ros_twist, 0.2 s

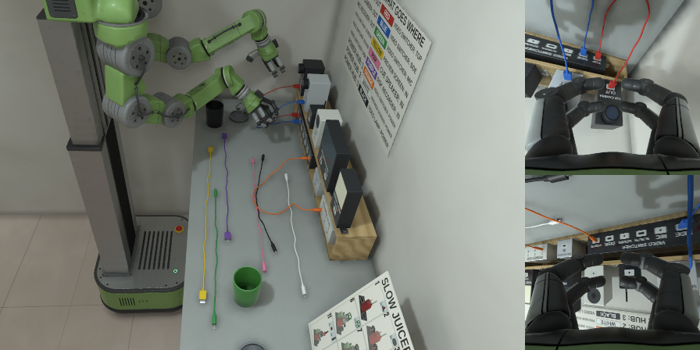R 556 66 142, 77 -26 -58, 32 95 1, 21, tips 18 -19 131, 18 18 131, -18 17 130, -18 -18 131. L 577 281 239, 45 14 -88, -30 95 0, 20, tips 18 18 131, 18 -18 131, -18 -18 130, -18 18 131. Base. Camera 318 -1247 1070, 12 73 -68, 99 -8 9

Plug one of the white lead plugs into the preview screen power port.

right_twist: {linear: {x: -0.073, y: -0.195, z: -0.027}, angular: {x: 0.14, y: 0.32, z: -0.60}}
right_gripper: {position: 0.020}
right_thumb: {thumb_x: 0.000, thumb_y: 0.000, thumb_z: 0.000}
right_index: {index_x: 0.000, index_y: 0.000, index_z: 0.000}
right_middle: {middle_x: 0.000, middle_y: 0.000, middle_z: 0.000}
right_ring: {ring_x: 0.000, ring_y: 0.000, ring_z: 0.000}
left_twist: {linear: {x: -0.045, y: -0.028, z: -0.055}, angular: {x: 0.02, y: 0.03, z: 0.65}}
left_gripper: {position: 0.020}
left_thumb: {thumb_x: 0.000, thumb_y: 0.000, thumb_z: 0.000}
left_index: {index_x: 0.000, index_y: 0.000, index_z: 0.000}
left_middle: {middle_x: 0.000, middle_y: 0.000, middle_z: 0.000}
left_ring: {ring_x: 0.000, ring_y: 0.000, ring_z: 0.000}
cmd_vel: {linear: {x: 0.000, y: 0.000}, angular: {z: 0.00}}
